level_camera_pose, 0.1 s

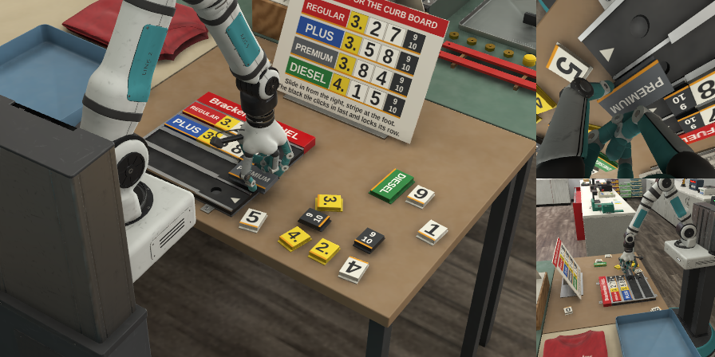R -8 1229 1526, 5 100 4, 59 -6 81, 51, tips 0 -42 149, -20 7 93, 17 23 147, -18 23 147, 13 4 121. Base. Camera 1280, 0 63 78, 100 0 0
R498807631505600504559494581051t500500500i500500500m500500500r500500500l500500500 B500500500

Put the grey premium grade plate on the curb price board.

R498808632504600503558495581036t500509498i500500501m498492497r502492497l502500498
